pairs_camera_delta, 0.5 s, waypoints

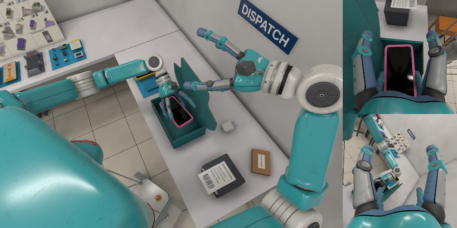R 75 -110 414, -81 -32 49, 55 -72 43, 126, tips 0 -73 123, 72 0 123, 0 72 123, -72 0 123. L 30 -12 771, 44 88 20, -39 38 -84, 122, tips 0 73 123, 73 0 123, 0 -62 123, -61 0 124. Base. Camera 792, -6 -51 -86

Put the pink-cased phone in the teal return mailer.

R: position x=+0 y=+0 z=+0 | L: position x=+7 y=+11 z=+39 rotation rx=+0.0 ry=+0.0 rz=-0.3 grip=-15 thumb thumb_x=+0 thumb_y=+0 thumb_z=+0 middle middle_x=+0 middle_y=+8 middle_z=+1 ring ring_x=+9 ring_y=+0 ring_z=+1 | base forward=+0 left=+0 turn_left=+0.0
